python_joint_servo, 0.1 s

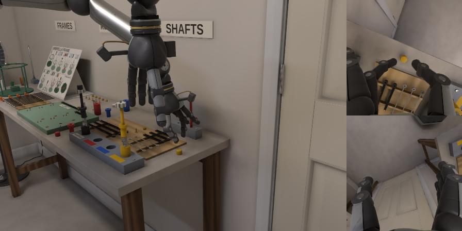R joints -39 133 22 112 -55 21 52, 483 -373 274, 0 0 -100, 0 100 0, 126, tips 0 -75 145, 23 74 147, 0 74 147, -23 74 147. L joints 86 -7 -127 53 -43 10 -160, 653 -69 70, 21 -17 -96, -76 -65 -5, 29, tips 0 24 145, 23 -98 133, 0 -23 147, -23 -103 129. Torso joints 833. Base. Camera 325 -989 465, 30 90 -32, 94 -33 -4
right.servo_j([-0.675, 2.325, 0.387, 1.960, -0.954, 0.361, 0.907])
right.gripper.move(0.126)
right.move_thumb(0.000, -0.075, 0.145)
right.move_index(0.023, 0.074, 0.147)
right.move_middle(0.000, 0.074, 0.147)
right.move_ring(-0.023, 0.074, 0.147)
left.servo_j([1.500, -0.120, -2.215, 0.932, -0.749, 0.166, -2.793])
left.gripper.move(0.029)
left.move_thumb(0.000, 0.024, 0.145)
left.move_index(0.023, -0.098, 0.133)
left.move_middle(0.000, -0.023, 0.147)
left.move_ring(-0.023, -0.103, 0.129)
torso.move(0.833)
base.move(0.000, 0.000, 0.000)

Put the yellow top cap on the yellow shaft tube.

left.servo_j([1.466, -0.145, -2.242, 0.873, -0.731, 0.186, -2.821])
left.gripper.move(0.030)
left.move_thumb(0.000, 0.025, 0.145)
left.move_index(0.023, -0.101, 0.130)
